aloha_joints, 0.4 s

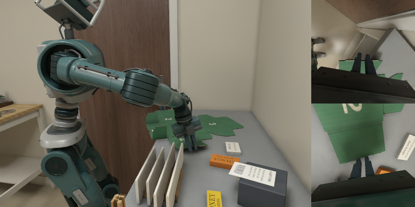R joints 79 47 -104 101 63 -64 -30, 494 -220 29, 26 -2 -97, 96 5 26, 12. L joints 28 49 -31 98 48 -84 113, 493 344 30, 26 1 -97, 96 -5 26, 12. Torso joints 448. Base. Camera 219 -963 434, 16 95 -26, 98 -18 -4
[0.482, 0.859, -0.544, 1.703, 0.834, -1.466, 1.979, 0.11, 1.375, 0.816, -1.808, 1.761, 1.098, -1.113, -0.523, 0.11, 0.448, 0.000, 0.000, 0.000]

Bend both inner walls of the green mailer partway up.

[0.588, 0.803, -0.540, 1.660, 0.921, -1.632, 2.015, 0.11, 1.415, 0.780, -1.749, 1.714, 1.291, -1.190, -0.577, 0.11, 0.448, 0.000, 0.000, 0.000]
